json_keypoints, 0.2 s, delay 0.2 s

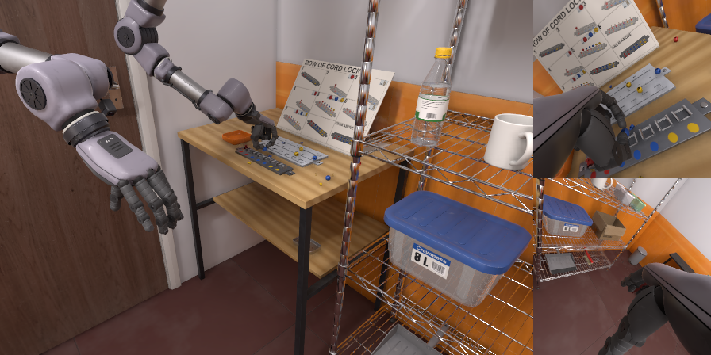R 167 -271 969, 0 0 -100, 100 0 0, 96, tips 15 -12 123, 26 105 124, 5 106 125, -16 106 122, -40 102 103. L 151 333 843, 1 0 -100, -42 -91 0, 0, tips 15 -35 109, 22 -56 110, 5 -45 66, -12 -41 59, -27 -39 54. Base. Camera 524 -649 1273, -31 83 -45, 94 34 -1
{"right": {"points": [166.9, -270.5, 1089.2, 108.9, -270.5, 969.2, 224.9, -270.6, 969.2], "thumb": [15.0, -12.1, 123.1], "index": [25.9, 105.4, 124.4], "middle": [5.0, 106.4, 125.3], "ring": [-16.1, 106.2, 121.7], "little": [-39.7, 102.0, 103.2]}, "left": {"points": [150.1, 333.1, 963.4, 146.7, 324.3, 843.3, 155.1, 342.5, 843.4], "thumb": [15.5, -35.3, 108.7], "index": [21.6, -55.9, 110.0], "middle": [5.0, -44.6, 66.3], "ring": [-11.6, -41.3, 59.4], "little": [-27.3, -38.6, 54.1]}, "base": [0.0, 0.0, 0.000]}

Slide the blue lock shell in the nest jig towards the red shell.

{"right": {"points": [166.8, -270.6, 1088.9, 108.7, -270.5, 969.0, 224.7, -270.6, 968.9], "thumb": [15.0, -12.0, 123.1], "ring": [-16.1, 106.2, 121.8]}, "left": {"points": [146.9, 333.2, 953.0, 143.9, 324.3, 833.0, 151.3, 342.9, 833.1], "thumb": [16.4, -38.9, 107.2], "index": [21.7, -52.9, 108.5], "middle": [5.0, -44.6, 66.2], "ring": [-11.4, -40.6, 60.0], "little": [-27.1, -38.6, 54.0]}}
